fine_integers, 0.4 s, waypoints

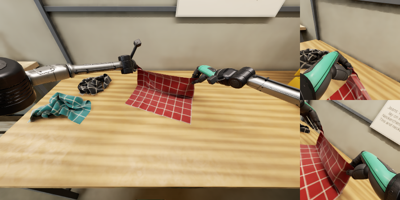R 647 -231 956, 40 26 -88, 84 27 47, 0, tips 13 40 125, 19 53 126, 3 51 126, -12 47 122, -28 49 109. L 770 81 979, 62 -46 -64, -66 -75 -10, 0, tips 10 -47 121, 17 -55 126, 3 -54 126, -13 -47 121, -28 -49 109. Base. Head 0 35. Camera 151 0 1283, 73 0 -68, 0 -100 0
64742,-23115,95557,16652,23470,6837,0,1279,4039,12521,1885,5329,12635,318,5099,12600,-1226,4689,12170,-2760,4886,10945,76953,8057,97889,24763,-10039,12045,0,1037,-4694,12135,1687,-5461,12619,299,-5430,12554,-1256,-4734,12147,-2797,-4911,10876,0,0,0,-6,6088

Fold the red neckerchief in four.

62071,-22120,93727,16448,23246,7118,0,1840,7234,11084,1956,3442,11873,447,4247,12138,-1224,4715,12167,-2753,4883,10946,74128,9060,96096,24834,-10132,11841,0,1832,-6640,11185,1916,-3641,11892,448,-4712,12173,-1257,-4775,12148,-2795,-4952,10876,-2,7,-1,-2,6079
